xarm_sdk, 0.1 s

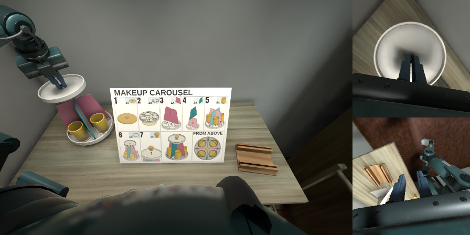R 317 -377 241, -7 25 -97, -97 -25 0, 25. L 394 556 266, 15 17 -97, 82 -57 3, 6. Base. Head 19 48. Camera 104 26 587, 63 22 -74, 33 -95 0
right.set_servo_cartesian([317.0, -376.9, 241.0, 179.7, 14.8, -75.5])
right.set_gripper_position(195)
left.set_servo_cartesian([393.6, 556.3, 265.9, 178.1, -13.1, 55.8])
left.set_gripper_position(48)
base.move(0.0, 0.0, 0.0)
head.move(19.0, 48.0)

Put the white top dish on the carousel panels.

right.set_servo_cartesian([316.7, -376.8, 241.2, 179.7, 14.8, -75.5])
left.set_servo_cartesian([397.5, 552.5, 246.6, 179.9, -14.9, 59.0])
left.set_gripper_position(0)
base.move(0.2, 0.1, 0.0)
head.move(19.1, 48.0)
